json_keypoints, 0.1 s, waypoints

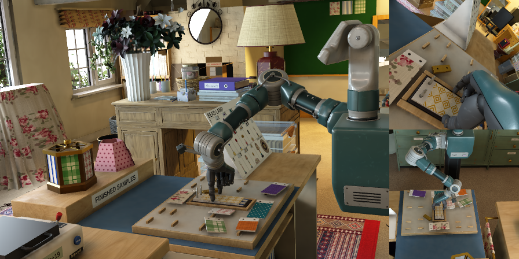R 519 -152 53, 6 0 -100, 1 -100 0, 31, tips 15 15 124, 15 79 125, 6 43 72, -10 41 63, -22 40 56. Camera -43 1227 597, 40 -89 -21, -91 -40 -6
{"arm": {"points": [511.5, -152.3, 172.5, 518.5, -126.8, 52.7, 518.8, -177.8, 52.7], "thumb": [15.2, 14.9, 124.2], "index": [15.2, 79.2, 125.3], "middle": [6.3, 42.7, 72.3], "ring": [-9.7, 40.5, 63.4], "little": [-21.7, 39.7, 56.2]}}

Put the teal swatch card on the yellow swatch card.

{"arm": {"points": [512.4, -152.3, 172.2, 518.5, -125.4, 52.4, 518.8, -178.8, 52.3], "thumb": [15.3, 13.8, 124.3], "index": [15.2, 79.8, 125.4], "middle": [6.3, 42.8, 72.5], "ring": [-9.8, 40.4, 65.5], "little": [-21.8, 39.8, 58.1]}}
